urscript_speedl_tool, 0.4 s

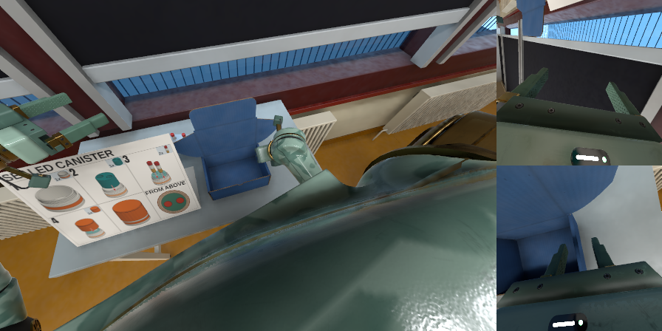R 67 503 332, -15 86 48, 96 0 28, 46. L -345 240 266, 47 21 86, -87 -1 49, 110. Base. Camera 1477, 0 87 49, 100 0 0

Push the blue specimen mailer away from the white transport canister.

speedl(in_tool([0.001, -0.012, 0.003, -0.01, 0.00, 0.00]), a=5) # right
rq_move(156) # right
speedl(in_tool([-0.003, 0.001, -0.007, 0.00, 0.00, 0.00]), a=5) # left
rq_move(0) # left
set_base([0.000, 0.000, 0.000])
